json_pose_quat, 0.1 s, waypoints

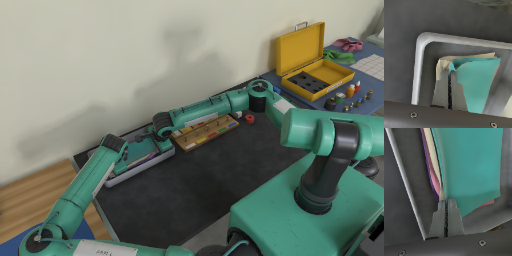R 692 56 888, 37 1 -93, 93 1 37, 2. L 690 249 888, 38 -1 -93, 93 1 38, 2. Base. Camera -89 434 1748, 61 -44 -65, -59 -81 0
{"right": {"position": [0.692, 0.056, 0.888], "rotation": [0.132, 0.692, 0.697, 0.137], "gripper": 0.002}, "left": {"position": [0.690, 0.249, 0.888], "rotation": [0.139, 0.689, 0.699, 0.132], "gripper": 0.002}, "base": [0.000, 0.000, 0.000]}

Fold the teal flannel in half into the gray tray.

{"right": {"position": [0.693, 0.057, 0.889], "rotation": [0.129, 0.692, 0.697, 0.135], "gripper": 0.026}, "left": {"rotation": [0.136, 0.690, 0.699, 0.132], "gripper": 0.026}, "base": [0.000, 0.001, -0.001]}
